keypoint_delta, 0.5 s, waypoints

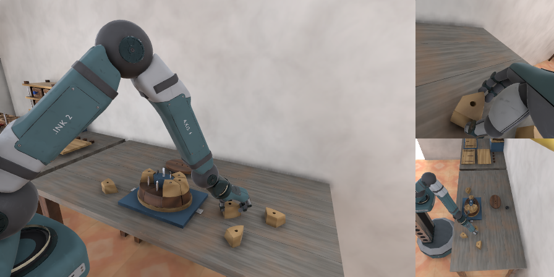R 105 478 628, -4 93 36, 99 -1 13, 48, tips 15 11 125, 24 76 125, 6 72 125. Base. Camera 514, 1 34 94, 100 -3 0

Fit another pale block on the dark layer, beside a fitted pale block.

R488516474536473563507473537t501509499i499495499m500496499 B500500500
